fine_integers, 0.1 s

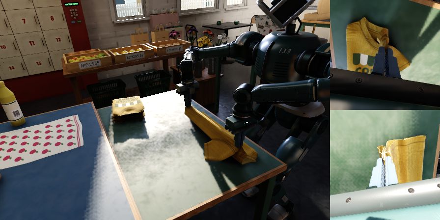R 448 -204 93, 0 1 -100, -100 0 0, 4. L 451 185 91, 1 0 -100, 100 0 1, 4. Base. Camera 966 688 618, -35 -81 -47, -90 43 -7
44759,-20358,9340,-22164,22163,74,425,45109,18508,9125,22246,22170,111,365,0,0,0

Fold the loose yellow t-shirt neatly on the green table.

43286,-20451,10925,-22176,22190,101,581,43680,18620,10735,22267,22199,89,0,-8,8,0
